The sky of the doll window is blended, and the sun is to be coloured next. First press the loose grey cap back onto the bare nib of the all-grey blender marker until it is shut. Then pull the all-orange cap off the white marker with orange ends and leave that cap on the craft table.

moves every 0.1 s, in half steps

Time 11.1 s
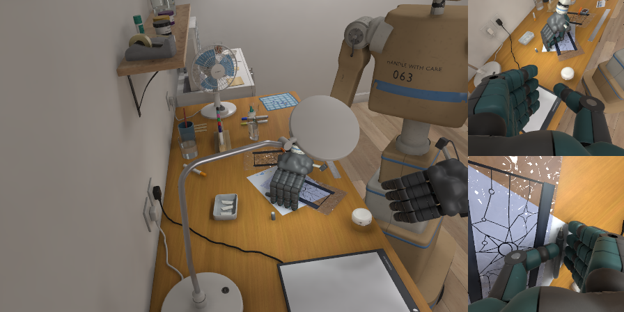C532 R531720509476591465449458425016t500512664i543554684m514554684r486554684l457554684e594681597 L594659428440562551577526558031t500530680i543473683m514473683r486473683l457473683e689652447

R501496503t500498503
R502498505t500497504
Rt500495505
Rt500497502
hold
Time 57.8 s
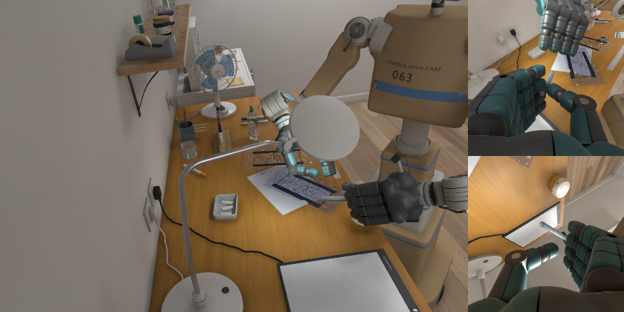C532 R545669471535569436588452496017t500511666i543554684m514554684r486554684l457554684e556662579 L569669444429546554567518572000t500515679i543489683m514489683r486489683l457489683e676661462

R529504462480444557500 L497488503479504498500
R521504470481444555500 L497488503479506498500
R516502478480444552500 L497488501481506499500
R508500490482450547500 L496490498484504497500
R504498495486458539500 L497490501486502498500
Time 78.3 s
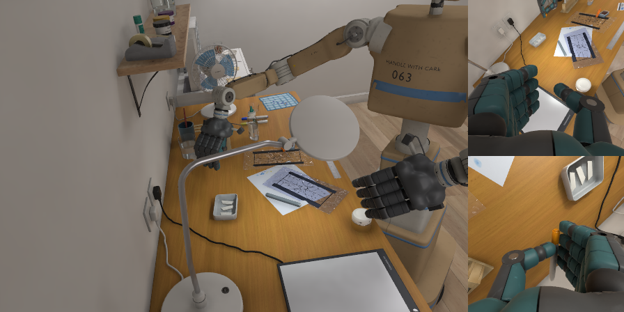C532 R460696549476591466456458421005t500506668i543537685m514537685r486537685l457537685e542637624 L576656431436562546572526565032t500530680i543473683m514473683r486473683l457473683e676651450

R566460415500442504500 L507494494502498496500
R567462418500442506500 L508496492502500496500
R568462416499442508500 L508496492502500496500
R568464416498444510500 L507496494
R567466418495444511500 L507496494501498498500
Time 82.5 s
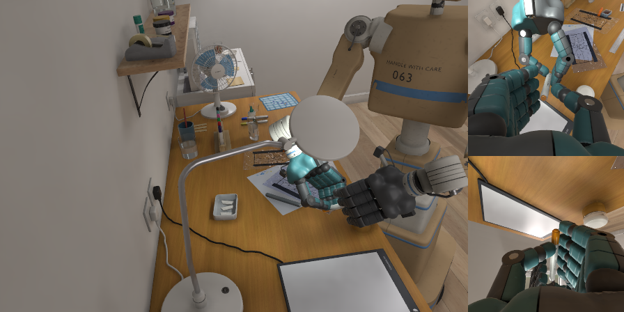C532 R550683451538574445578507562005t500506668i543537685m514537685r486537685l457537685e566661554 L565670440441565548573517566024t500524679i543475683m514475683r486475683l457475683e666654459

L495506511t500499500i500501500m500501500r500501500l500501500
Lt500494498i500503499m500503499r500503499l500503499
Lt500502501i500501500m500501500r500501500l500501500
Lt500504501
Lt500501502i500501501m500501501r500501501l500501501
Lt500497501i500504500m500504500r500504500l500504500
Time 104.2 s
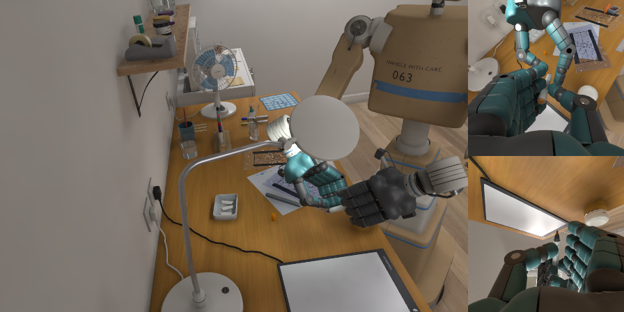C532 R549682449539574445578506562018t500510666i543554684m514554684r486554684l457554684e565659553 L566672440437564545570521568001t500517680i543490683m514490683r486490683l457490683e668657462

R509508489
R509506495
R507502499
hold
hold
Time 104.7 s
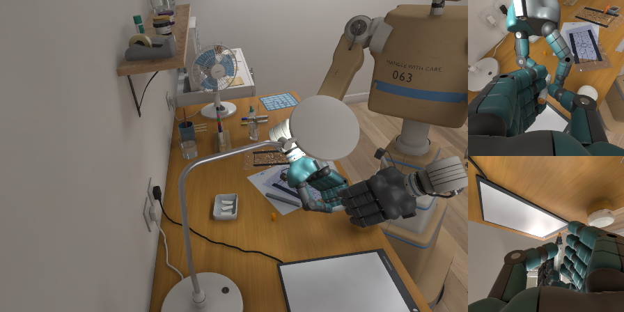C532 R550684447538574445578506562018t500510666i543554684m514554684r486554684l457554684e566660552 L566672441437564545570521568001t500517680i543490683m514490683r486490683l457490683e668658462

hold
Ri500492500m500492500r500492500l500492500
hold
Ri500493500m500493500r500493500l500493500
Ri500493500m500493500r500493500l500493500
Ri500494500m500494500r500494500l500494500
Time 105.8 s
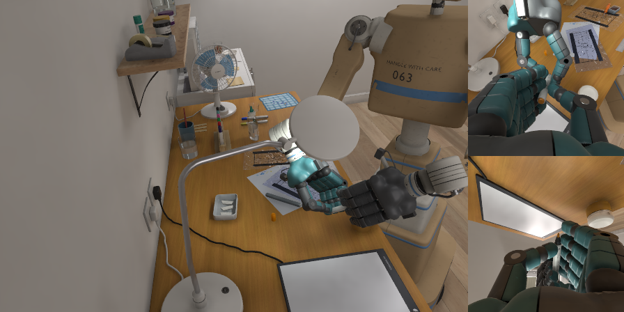C532 R550685448538574445578506563006t500510666i543541684m514541684r486541684l457541684e567660552 L566672440437564544570521568001t500516680i543490683m514490683r486490683l457490683e668657462

hold
Ri500493499m500493499r500492499l500492499
Rt500501499i500493499m500493499 L504496502500500500500
Ri500493499m500493499
Ri500494500m500494500 L503498503
Ri500494499m500494499 Lt500484494m500513494
Ri500494499m500494499 Lt500486495i500507497m500511495r500509496l500507497
Rr500494499l500494499 Lt500494498i500503499m500505498r500504498l500503499
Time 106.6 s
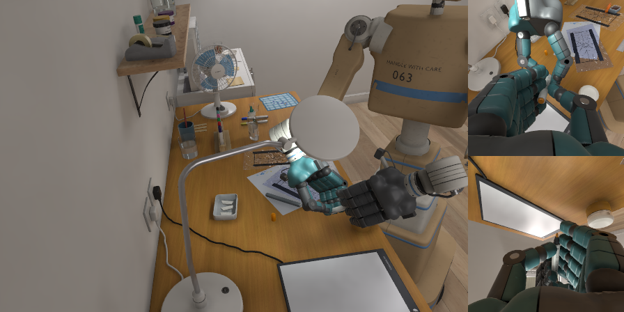C532 R550685448538574445578507563005t500508667i543538685m514538684r486538685l457538685e567660552 L566672440437564544570521568001t500517680i543490683m514490683r486490683l457490683e668657462

Lt500501500i500499500m500499500r500499500l500499500
Lt500501500i500499500m500499500r500499500l500499500
Lt500502500i500499500m500499500r500499500l500499500
Lt500503500i500499499m500499499r500498499l500499499
Lt500506500i500496499m500496499r500496499l500496499
Lt500514501i500489500m500491499r500491499l500489500
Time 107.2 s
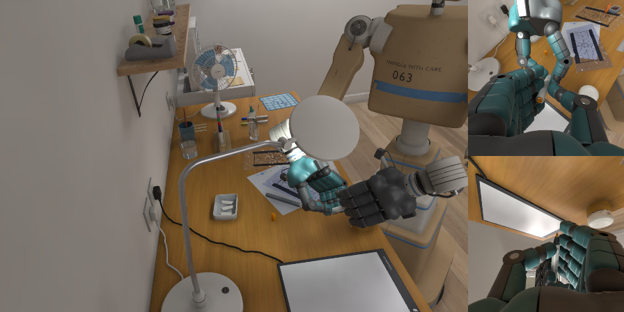C532 R550684447538574445578507563004t500508667i543538685m514538684r486538685l457538685e567660552 L566672440437564544570521568007t500517679i543485683m514485683r486485683l457485683e668657462

Lt500518501i500489501m500488500r500488500l500489501
Lt500518501m500486500r500486500
Lt500514500i500496500m500491500r500493500l500496500
Ri500495499m500495499l500495499 Lt500501500i500499500m500498500r500498500l500499500
Ri500494499r500494499l500494499 Lt500496500r500501500
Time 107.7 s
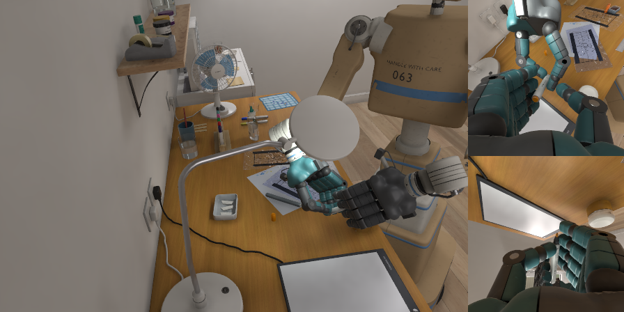C532 R550684447538574445578506562004t500507667i543537684m514537684r486537684l457537684e566660552 L566672440437564544570521568037t500535680i543473683m514473683r486473683l457473683e668657462

Rm500494499 Lm500501500
Lt500496500
hold
hold
hold
R483516519500502500500 L504494500
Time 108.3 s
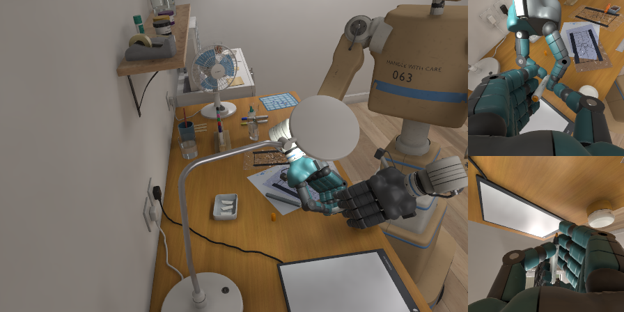C532 R550684447538574444578506562004t500507668i543536684m514536684r486536684l457536684e566660552 L566672440437564544570521568031t500530680i543474683m514474683r486474683l457474683e668657462

R463532536503506497500 L509490499
R441516547512524488500 L515480491
R428486548519544480500 L521472485
R422468547523556477500 L527468477
R423468548523558475500 L525466478
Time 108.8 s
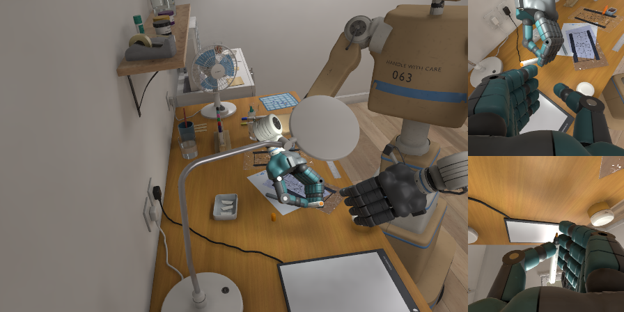C532 R532685459531577444594486532004t500507668i543536685m514536685r486536685l457536685e558658561 L570666436437564544570521569031t500530680i543473684m514473684r486473684l457473684e671656458

R424470551521558476500i500494499m500494499r500494499l500494499 L522470479500502500500
R425474555521556476500 L520476484
R425478560520556478500 L515482489
R427478560517556479500 L509488495
R430484564517558479500
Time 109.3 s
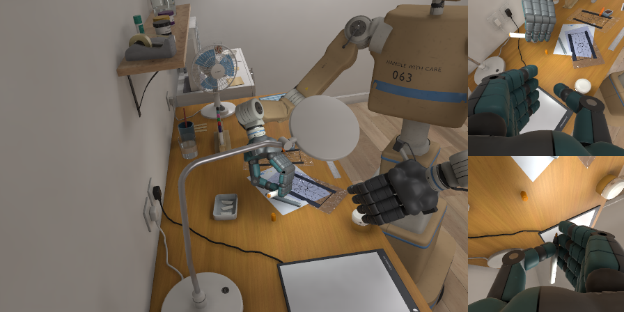C532 R511680475519582445590464477004t500506668i543536685m514536685r486536685l457536685e547652573 L574662433438564545570521568031t500530680i543473684m514473684r486473684l457473684e673653453

R431488566515558480500
R431494571514556482500
R432498573514556482500
R432502573511556483500
R434506574509556484500 L504496500
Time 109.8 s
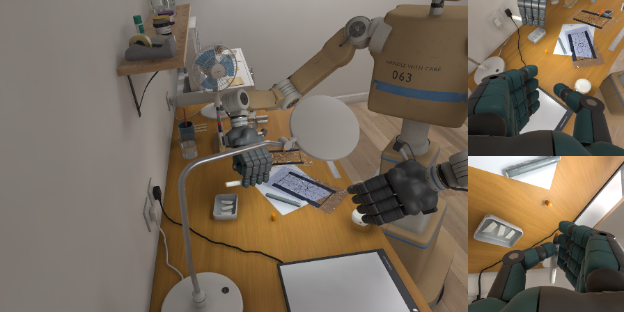C532 R491680494505586449558456432004t500506668i543536685m514536685r486536685l457536685e540647587 L573662433438564545570521568031t500530680i543473684m514473684r486473684l457473684e673653453

R437512578509556484500
R441514579508556486500
R442518582507556488500
R442522582506554490500
R443524584504554491500
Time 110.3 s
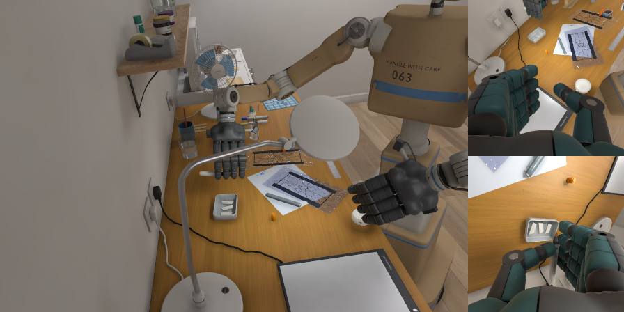C532 R474686516492589456510456411004t500506668i543536685m514536685r486536685l457536685e538642601 L574662433438564545570521568031t500530680i543473684m514473684r486473684l457473684e673653453

R445526585504554491500
R448528587503554493500
R448528587501552492500
R449530589500552494500
R451528590500552496500
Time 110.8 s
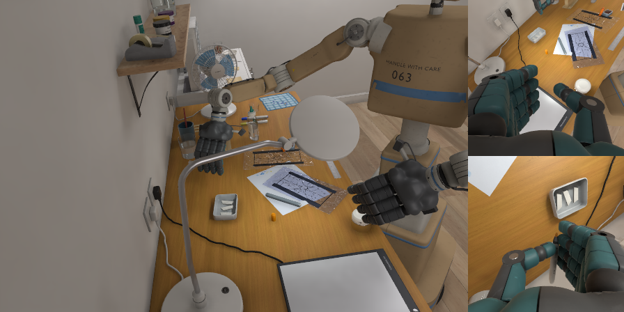C532 R459695539480591464462459417004t500506668i543536685m514536685r486536685l457536685e539639613 L574662433438564545570521568031t500530680i543473684m514473684r486473684l457473684e673652453

R453528591499552497500
R455528592498552499500
R458538584498546499500
R462550571497536501500
R474560547497520501500
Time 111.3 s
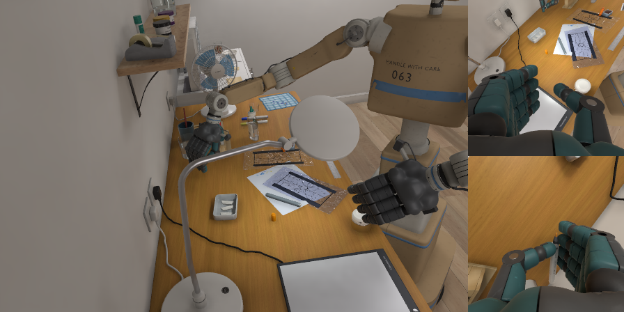C532 R446707561469591472431458440004t500506668i543536685m514536685r486536685l457536685e540638619 L574662433438564545570521568031t500530680i543473684m514473684r486473684l457473684e674652453

R484562523
R490552509
R496540505
R499520502501500503500
hold
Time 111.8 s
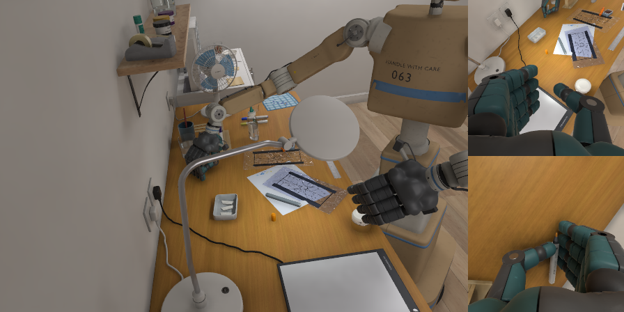C532 R444718564468591472431458441004t500506668i543536685m514536685r486536685l457535685e541642614 L574662433438564545570521568031t500530680i543473684m514473684r486473684l457473684e674652453

R504494500
hold
hold
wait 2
R504492500
hold
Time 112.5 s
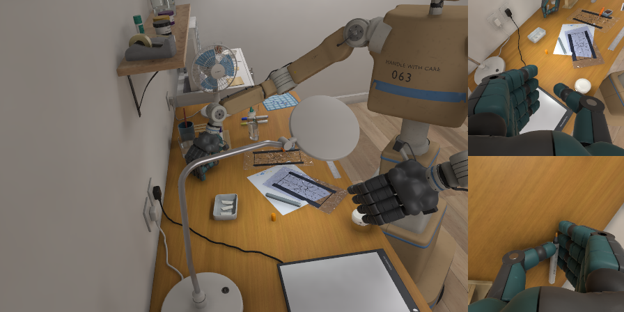C532 R444718564468591473431458441004t500506668i543536685m514536685r486536685l457535685e541642614 L574662433438564545570521568031t500530680i543473684m514473684r486473684l457473684e674652453

hold
hold
R503496499
R503500499
R504504500
R504504502
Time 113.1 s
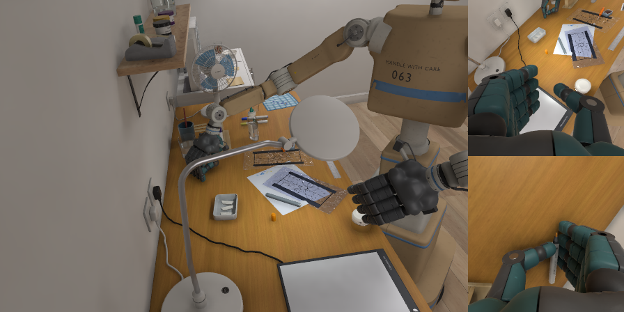C532 R444719563468591473431458441004t500506668i543536685m514536685r486536685l457536685e541643613 L574662433438564545570521568031t500530680i543473684m514473684r486473684l457473684e673652453

R504504502
R504494500
hold
R504494502
hold
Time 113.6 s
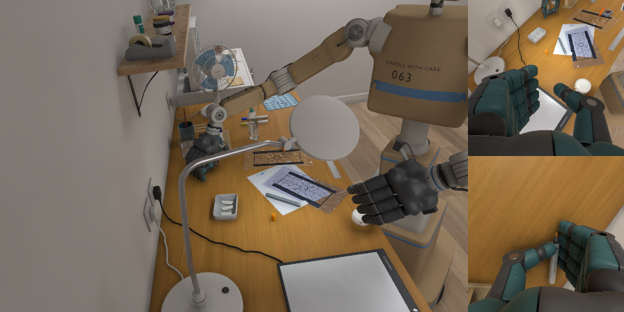C532 R444719563468591473431458441004t500506668i543536685m514536685r486536685l457536685e541643613 L573662433438564545570521568031t500530680i543473684m514473684r486473684l457473684e673652453

hold
hold
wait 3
Rt500499500i500508501m500508501r500508501l500508501
Rt500501500
Rt500501500i500508501m500508501r500508501l500508501
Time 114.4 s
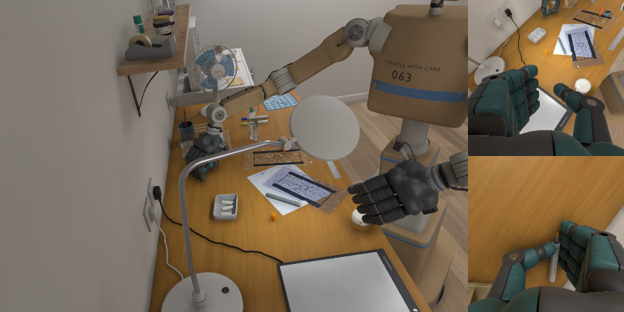C532 R444719564468591473431458441009t500506668i543541685m514541685r486541685l457541685e541643613 L574662433438564545570521568031t500530680i543473684m514473684r486473684l457473684e674652453

R504496502t500501500i500507500m500507500r500507500l500507500
Rt500499500
Rt500499500i500503499m500504499r500504499l500503499
Ri500503499m500503499r500503499l500503499
Ri500504499m500504499r500504499l500504499
Ri500504499m500504499r500504499l500504499
Ri500505499m500505499r500505499l500505499
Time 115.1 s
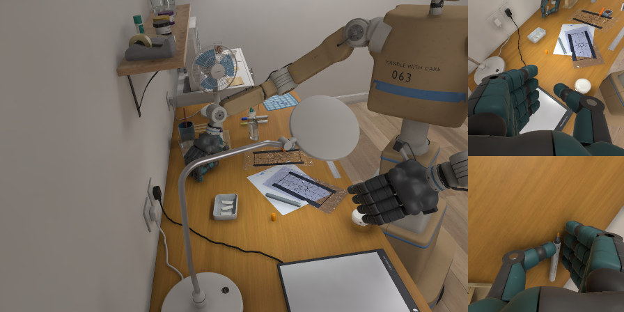C532 R444719564468591473431458441019t500506667i543551684m514551684r486551684l457551684e541643613 L574662433438564545570521568031t500530680i543473684m514473684r486473684l457473684e674652453

hold
hold
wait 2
R509460499t500447513i500485500m500485500r500485500l500485500 Lt500506500i500494500m500494500r500494500l500494500
R518426494t500439513i500487500m500487500r500487500l500487500 Lt500512500i500488500m500488500r500488500l500488500
R534398486t500455510 Lt500514500i500486500m500486500r500486500l500486500
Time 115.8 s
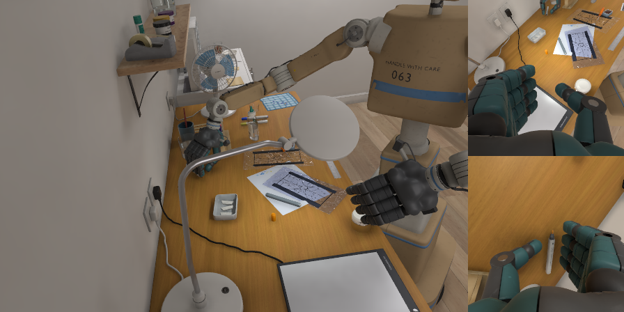C532 R446710563468591473431458441048t500469680i543543684m514543684r486543684l457543684e541641618 L573662433438564545570521568045t500536680i543466684m514466684r486466684l457466684e673652453

R551394478t500476503
R555400473t500492500
R552418474
R542436477
R533450484
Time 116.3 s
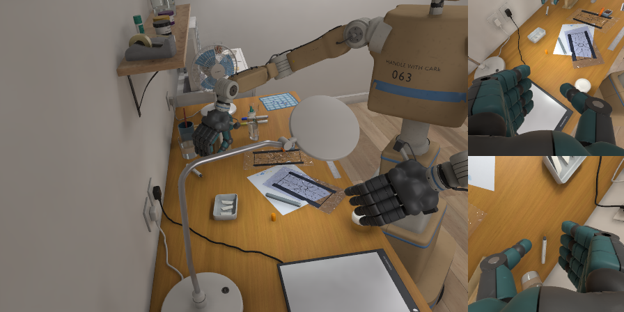C532 R458689556467590473431457441060t500455680i543541684m514541684r486541684l457541684e542632630 L574662433438564545570521568060t500544680i543459684m514459684r486459684l457459684e673652453

R520470493
hold
hold
R503494499
hold
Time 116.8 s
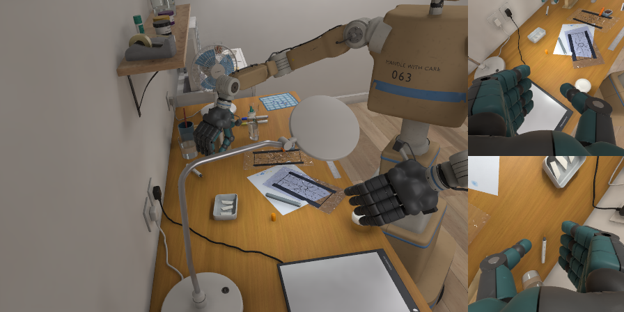C532 R460687555468591472431458441060t500455680i543541684m514541684r486541684l457541684e541630631 L574662433438564545570521568060t500544680i543459684m514459684r486459684l457459684e673652453

hold
hold
hold
hold
hold
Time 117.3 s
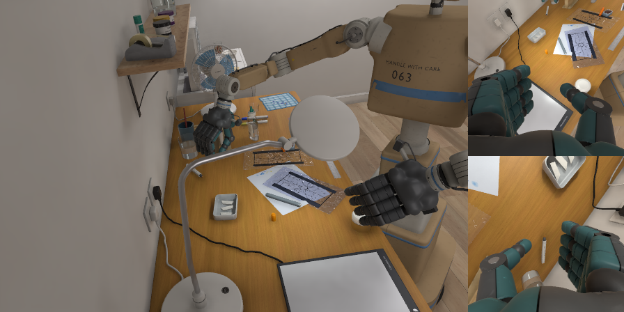C532 R460687555468591472431458441060t500455680i543541684m514541684r486541684l457541684e541630631 L574662433438564545570521568060t500544680i543459684m514459684r486459684l457459684e673652453

hold
hold
hold
hold
hold
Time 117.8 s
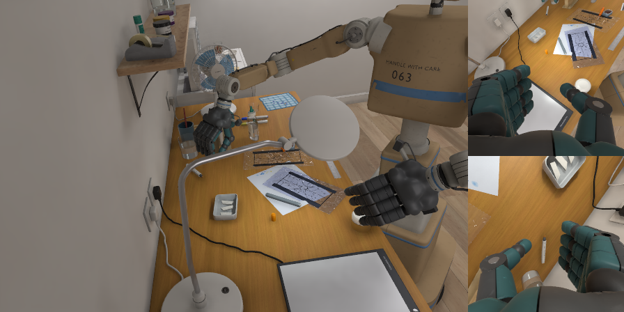C532 R460687555468591472431458441060t500455680i543541684m514541684r486541684l457541684e541630631 L574662433438564545570521568060t500544680i543459684m514459684r486459684l457459684e673652453

done
